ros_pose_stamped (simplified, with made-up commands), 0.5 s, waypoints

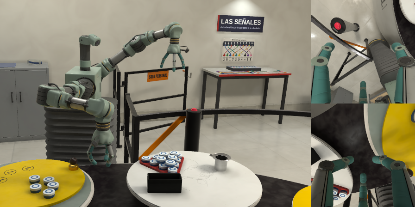R 217 -680 199, 0 0 -100, -71 70 0, 53, tips 0 -34 146, 30 17 146, -30 17 146. L 560 102 500, 0 0 -100, 0 -100 0, 142, tips 0 82 147, 71 -41 147, -71 -41 147. Base. Camera 394 -2067 837, 3 97 -26, 100 -2 4
right_pose: {position: {x: 0.2172, y: -0.6796, z: 0.1988}, orientation: {x: -0.384, y: 0.923, z: 0.002, w: 0.001}}
right_gripper: {position: 0.0526}
right_thumb: {thumb_x: 0.0000, thumb_y: -0.0342, thumb_z: 0.1461}
right_index: {index_x: 0.0300, index_y: 0.0168, index_z: 0.1461}
right_middle: {middle_x: -0.0295, middle_y: 0.0174, middle_z: 0.1465}
left_pose: {position: {x: 0.5596, y: 0.1017, z: 0.5001}, orientation: {x: -1.000, y: 0.000, z: 0.001, w: 0.001}}
left_gripper: {position: 0.1421}
left_thumb: {thumb_x: 0.0000, thumb_y: 0.0820, thumb_z: 0.1466}
left_index: {index_x: 0.0711, index_y: -0.0410, index_z: 0.1465}
left_middle: {middle_x: -0.0711, middle_y: -0.0410, middle_z: 0.1465}
base: {forward: 0.0000, left: 0.0000, turn_left: 0.000}

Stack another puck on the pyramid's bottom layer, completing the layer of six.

right_pose: {position: {x: 0.0500, y: -0.7981, z: 0.1794}, orientation: {x: -0.207, y: 0.978, z: 0.002, w: -0.002}}
right_gripper: {position: 0.0527}
right_thumb: {thumb_x: 0.0000, thumb_y: -0.0343, thumb_z: 0.1461}
right_index: {index_x: 0.0301, index_y: 0.0168, index_z: 0.1461}
right_middle: {middle_x: -0.0296, middle_y: 0.0175, middle_z: 0.1464}
left_pose: {position: {x: 0.5596, y: 0.1017, z: 0.5003}, orientation: {x: -1.000, y: 0.000, z: 0.000, w: 0.001}}
